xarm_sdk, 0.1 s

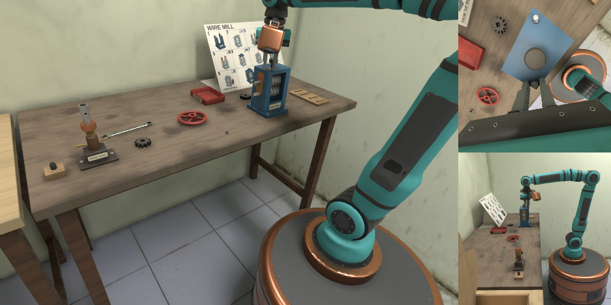R 452 206 990, 0 0 -100, -33 -94 0, 21. Base. Camera -460 533 1257, 81 -18 -55, -18 -98 4
arm.set_servo_cartesian([451.9, 206.3, 990.0, 179.8, -0.2, -19.4])
arm.set_gripper_position(161)
base.move(0.0, 0.0, 0.0)

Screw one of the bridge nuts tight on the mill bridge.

arm.set_servo_cartesian([451.9, 206.9, 990.0, 179.8, -0.1, -19.3])
arm.set_gripper_position(0)
